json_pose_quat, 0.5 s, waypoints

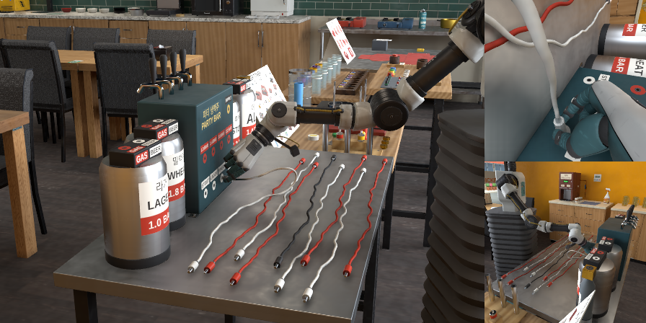R 670 -344 51, 63 -36 -69, 35 92 -16, 2, tips 17 36 124, 16 61 125, 6 45 62, -10 43 56, -22 42 51. Base. Camera 780 1360 630, -8 -95 -30, -100 9 0
{"arm": {"position": [0.670, -0.344, 0.051], "rotation": [0.365, 0.137, 0.910, -0.142], "gripper": 0.002, "thumb": [0.017, 0.036, 0.124], "index": [0.016, 0.061, 0.125], "middle": [0.006, 0.045, 0.062], "ring": [-0.010, 0.043, 0.056], "little": [-0.022, 0.042, 0.051]}, "base": [0.000, 0.000, 0.000]}

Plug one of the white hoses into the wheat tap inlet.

{"arm": {"position": [0.671, -0.344, 0.050], "rotation": [0.369, 0.146, 0.906, -0.149], "gripper": 0.004, "thumb": [0.016, 0.033, 0.124], "index": [0.016, 0.063, 0.125], "ring": [-0.010, 0.043, 0.055]}}
